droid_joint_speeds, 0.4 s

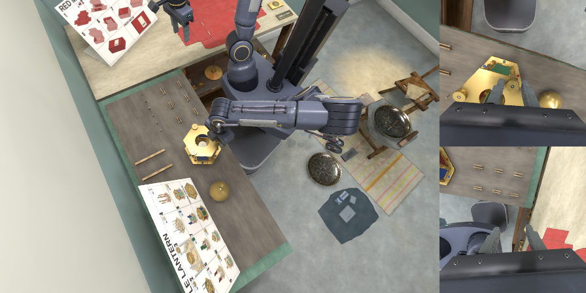R joints 35 -20 19 103 -13 90 -17, 265 -340 303, 0 0 -100, 0 -100 0, 52. L joints -4 37 37 97 -39 71 -127, 427 35 145, 0 0 -100, 6 100 0, 34. Torso joints 477. Base. Camera 662 223 908, -27 -20 -94, -70 71 5

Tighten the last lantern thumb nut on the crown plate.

[0.00, 0.00, 0.00, 0.00, 0.00, 0.00, 0.00, 0.53, -0.27, -0.10, -0.40, 0.00, 0.22, -0.11, 1.71, 0.69, 0.000, 0.000, 0.000, 0.000]
